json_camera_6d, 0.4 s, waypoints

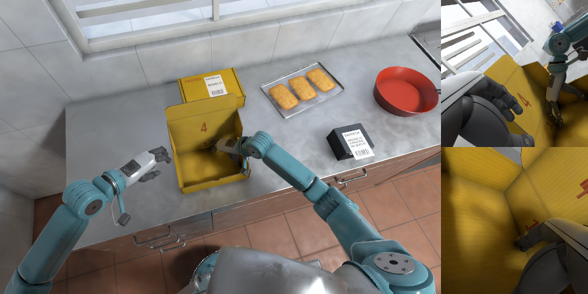R 18 38 945, -3 43 90, -85 -49 20, 96, tips 15 -12 123, 21 104 125, 7 105 125. L -173 57 709, 29 8 95, -58 81 11, 32, tips 15 -24 125, 21 -70 125, 4 -71 125. Base. Camera 1777, 1 -45 -89
{"right": {"position": [0.018, 0.038, 0.945], "rotation": [-0.530, 0.757, -0.382, -0.847, -0.490, 0.203], "gripper": 0.096, "thumb": [0.015, -0.012, 0.123], "index": [0.021, 0.104, 0.125], "middle": [0.007, 0.105, 0.125]}, "left": {"position": [-0.173, 0.057, 0.709], "rotation": [0.760, 0.584, -0.283, -0.581, 0.807, 0.106], "gripper": 0.032, "thumb": [0.015, -0.024, 0.125], "index": [0.021, -0.070, 0.125], "middle": [0.004, -0.071, 0.125]}, "base": [0.000, 0.000, 0.000]}

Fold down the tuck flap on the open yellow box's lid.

{"right": {"position": [0.049, -0.020, 0.983], "rotation": [-0.538, 0.751, -0.382, -0.843, -0.488, 0.228], "gripper": 0.096, "thumb": [0.014, -0.013, 0.122], "index": [0.021, 0.106, 0.125], "middle": [-0.001, 0.104, 0.126]}, "left": {"position": [-0.134, -0.024, 0.705], "rotation": [0.865, 0.452, -0.218, -0.457, 0.889, 0.030], "gripper": 0.032, "thumb": [0.015, -0.024, 0.125], "index": [0.021, -0.070, 0.125], "middle": [0.004, -0.070, 0.125]}, "base": [0.000, 0.000, 0.000]}
